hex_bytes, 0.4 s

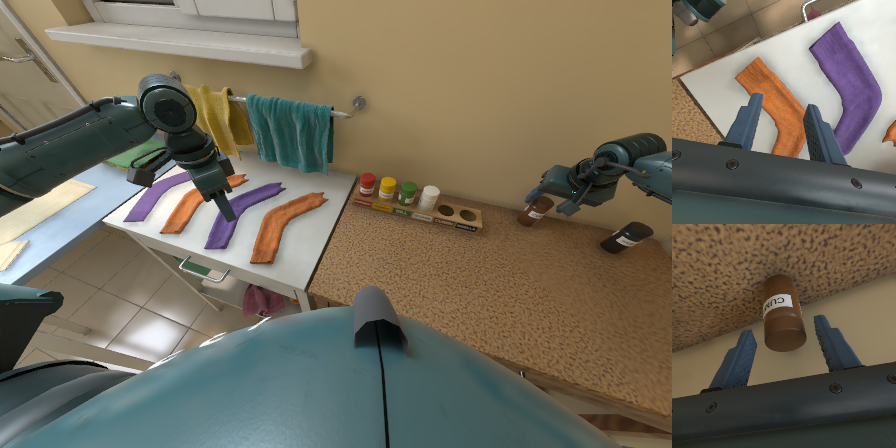R 544 408 417, 20 91 37, -87 -1 49, 60. L -233 338 330, 0 100 0, -60 0 80, 43. Base. Camera 1273, 0 76 65, 100 0 0

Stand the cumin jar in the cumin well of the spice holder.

7FE7F68DD8008008007408008008008008008009C0800800800
